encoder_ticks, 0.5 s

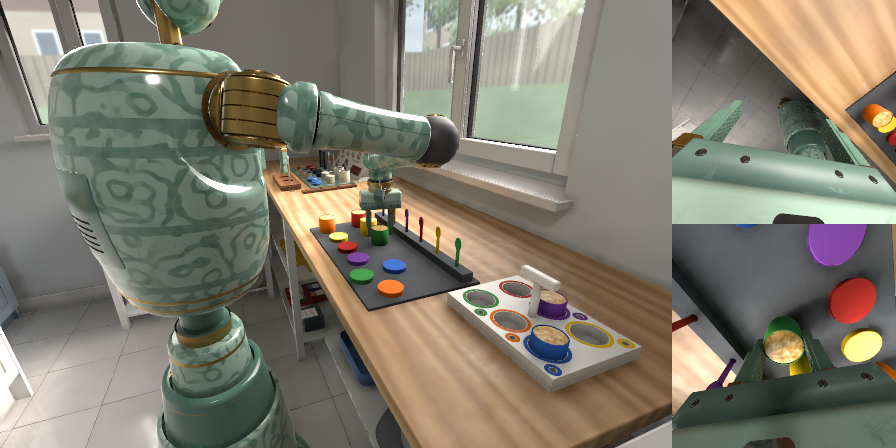R joints 81 37 -97 94 104 -90 41, 476 -177 47, 0 1 -100, -72 69 0, 49. L joints 77 52 -66 104 126 -126 93, 469 279 187, 0 0 -100, 0 -100 0, 110. Torso joints 372. Base. Camera -270 -686 419, 69 63 -36, 66 -75 -4
2973,2465,944,3122,3230,1025,2510,49,2923,2641,1292,3228,3477,613,3106,110,372,0,0,2048

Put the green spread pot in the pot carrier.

3019,2518,949,3184,3278,986,2525,47,2924,2641,1292,3229,3477,613,3107,110,372,0,0,2048
